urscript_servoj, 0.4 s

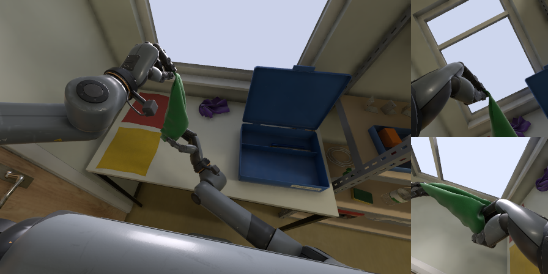R joints 8 8 -62 82 31 33 84, 440 187 1074, 0 91 42, 100 0 1, 22, tips 16 27 124, 25 66 125, 6 66 125, -14 66 121. L joints -58 110 37 144 -21 -43 131, 497 174 1296, 65 -26 -72, -75 -1 -67, 0, tips 17 -38 125, 24 -52 125, 6 -52 125, -13 -48 121. Torso joints 836. Base. Head 10 56. Camera 120 12 1579, 55 10 -83, 17 -99 0
servoj([0.1381, 0.1420, -1.0747, 1.4382, 0.5398, 0.5723, 1.4700]) # right
rq_move(196) # right
set_thumb([0.016, 0.027, 0.124]) # right
set_index([0.025, 0.066, 0.125]) # right
set_middle([0.006, 0.066, 0.125]) # right
set_ring([-0.014, 0.066, 0.121]) # right
servoj([-1.0101, 1.9192, 0.6525, 2.5063, -0.3657, -0.7571, 2.2917]) # left
rq_move(255) # left
set_thumb([0.017, -0.038, 0.125]) # left
set_index([0.024, -0.052, 0.125]) # left
set_middle([0.006, -0.052, 0.125]) # left
set_ring([-0.013, -0.048, 0.121]) # left
set_torso([0.836])
set_base([0.000, 0.000, 0.0000])
set_head([0.1731, 0.9781])

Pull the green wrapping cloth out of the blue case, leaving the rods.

servoj([0.1724, 0.0681, -1.1109, 1.3247, 0.5627, 0.6885, 1.4956]) # right
set_ring([-0.015, 0.066, 0.121]) # right
servoj([-1.0102, 1.9190, 0.6524, 2.5062, -0.3668, -0.7571, 2.2924]) # left
set_thumb([0.021, -0.068, 0.112]) # left
set_index([0.022, -0.033, 0.117]) # left
set_middle([0.006, -0.042, 0.120]) # left
set_base([0.000, 0.000, -0.0005])
